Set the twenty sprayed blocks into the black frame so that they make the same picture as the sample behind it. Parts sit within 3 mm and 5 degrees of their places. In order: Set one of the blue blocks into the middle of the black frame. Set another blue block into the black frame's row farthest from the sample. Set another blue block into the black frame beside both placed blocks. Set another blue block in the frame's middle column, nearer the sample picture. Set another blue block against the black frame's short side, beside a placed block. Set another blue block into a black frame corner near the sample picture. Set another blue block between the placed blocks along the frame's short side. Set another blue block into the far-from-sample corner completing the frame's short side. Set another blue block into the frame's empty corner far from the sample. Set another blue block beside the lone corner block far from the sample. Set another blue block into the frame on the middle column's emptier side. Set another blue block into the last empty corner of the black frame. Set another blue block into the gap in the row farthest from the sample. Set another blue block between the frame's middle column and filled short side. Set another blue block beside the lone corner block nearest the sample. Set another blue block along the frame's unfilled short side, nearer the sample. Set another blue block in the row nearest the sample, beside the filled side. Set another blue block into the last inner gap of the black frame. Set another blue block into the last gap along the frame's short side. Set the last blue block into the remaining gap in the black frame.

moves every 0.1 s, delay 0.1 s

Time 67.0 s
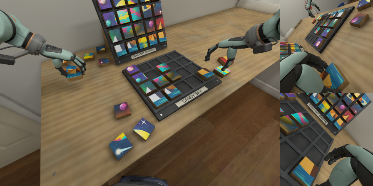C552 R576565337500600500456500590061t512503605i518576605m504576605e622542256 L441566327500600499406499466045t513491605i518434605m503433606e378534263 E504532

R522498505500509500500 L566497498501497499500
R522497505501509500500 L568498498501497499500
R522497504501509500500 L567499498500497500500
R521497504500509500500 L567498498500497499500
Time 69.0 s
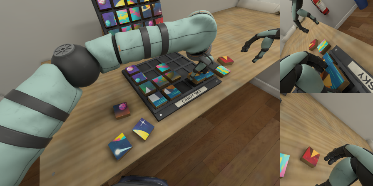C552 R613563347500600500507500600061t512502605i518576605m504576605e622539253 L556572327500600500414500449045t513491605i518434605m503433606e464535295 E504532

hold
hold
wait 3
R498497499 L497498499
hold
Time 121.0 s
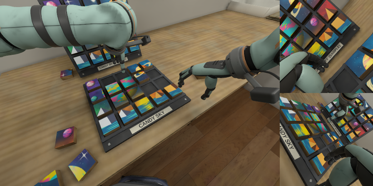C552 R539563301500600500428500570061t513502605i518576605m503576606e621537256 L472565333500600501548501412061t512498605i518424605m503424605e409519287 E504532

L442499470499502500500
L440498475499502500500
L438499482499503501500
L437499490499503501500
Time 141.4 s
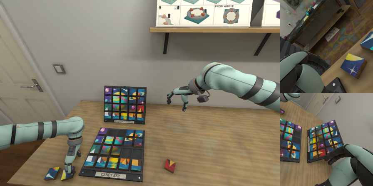C534 R543579341500600500429500570061t513502605i518576605m503576606e617548281 L415649307501600500493500600061t513498604i518424605m504424605e380566283 E504532

L480513490500488500500
L491513495500494500500
R501499499 L497510498
L500507499500499500500
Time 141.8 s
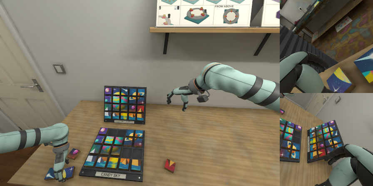C534 R543579341501600500429500570061t513502605i518576605m503576606e617549281 L405656303500600500471500596061t513498604i518424605m504424605e376567276 E504532

hold
hold
hold
L500499499
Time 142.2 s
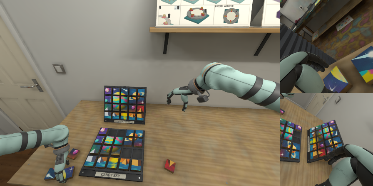C534 R543579341501600500429500570061t513502605i518576605m503576606e617548281 L405657303501600500471500596061t513498604i518424605m504424605e376568276 E504532

L500500499t500497500i499502500m500503500
L501505499t500495500i499504500m500505500
L502510500500500501500t500495500i500504500
L502509500t499495500i500504500m500505500
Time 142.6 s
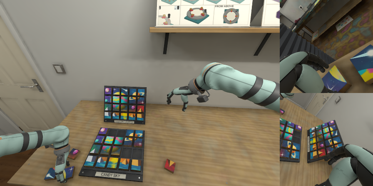C534 R543579341501600500429500570061t513502605i518576605m503576606e617549281 L405660303500600500471500596054t513494604i517427605m504428605e377570276 E504532

L501506499t499495500i500504500m500505500
L500503499t500495500i500504500m499505500
Lt500501500i500505500m499500500
L501499498t501500500i500500499
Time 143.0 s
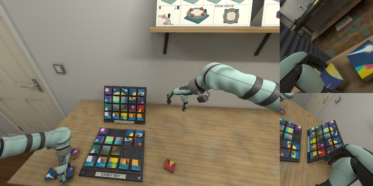C534 R543579341500600500429500570061t513502605i518576605m503576606e617548281 L405662303500600500471500596048t513491605i518431605m503431605e378572277 E504532

Lt500493500i500503500m500502500
Lt501485499i500506500m500504500
Lt501482497i500510499m500506499
L500499499t501484498
Lt500483498i500512499m501508499
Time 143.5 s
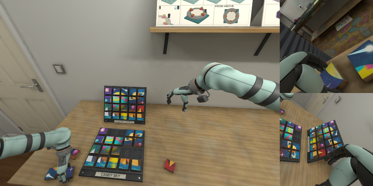C534 R543579341501600500429500570061t513502605i518576605m503576606e617549281 L405662303500600500471500596045t513489604i518432605m503431605e378572277 E504532

L501495499
L501490500
L502482502500498500500i499510499m500507499
L505476506500496500500
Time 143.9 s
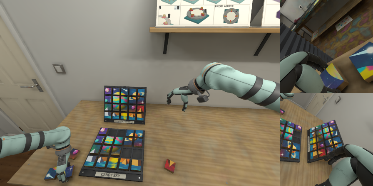C534 R543579341501600500429500570061t513502605i518576605m503576606e617548281 L406659303500600500471500596045t512490605i518433606m504432605e377570277 E504532

L513475514500492500500
L519477524500486500500
L527483535500479500500
L534489543500474500500
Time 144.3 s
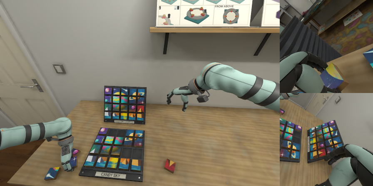C534 R543579341501600500429500570061t513502605i518576605m503576606e617549281 L412650312499600500455500589045t512490605i518432606m503432605e378566279 E504532

L538493549500472500500t502482497e522508527
L540496551501470500500e525510528
L541498552501469500500e527512526
L540499552501470500500e529516523
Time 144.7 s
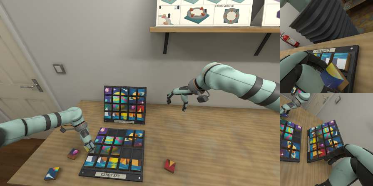C534 R543579341501600500429500570061t513502605i518576605m503576606e617548281 L431648336499600499417500557045t513490605i518432606m503432605e390571292 E504532

L539500550502471500500e530520520
L536503545502472500500e530521516
L529506537501477500500
L522509528501483500500
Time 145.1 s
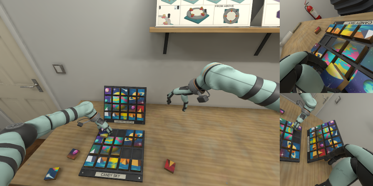C534 R543579341500600500429500570061t513502605i518576605m503576606e616548281 L446650357500600499402500520045t513490605i517432606m503432605e403579300 E504532

L514511518502489500500
L507511509502494500500
L503509502501497500500
L500506499
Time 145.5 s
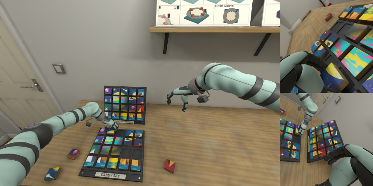C534 R543579341500600500429500570061t513502605i518576605m503576606e616548280 L450654362500600499400500508045t513490605i517432606m503432605e409583302 E504532

hold
hold
hold
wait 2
L501499499
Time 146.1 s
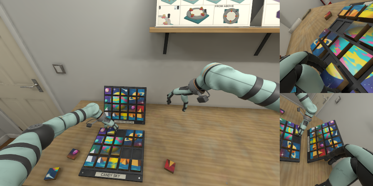C534 R543579341500600500429500570061t513502605i518576605m503576606e616548281 L450655362500600500400500508045t513490605i517432606m503432605e410583302 E504532

L502499499
L501498498
hold
hold
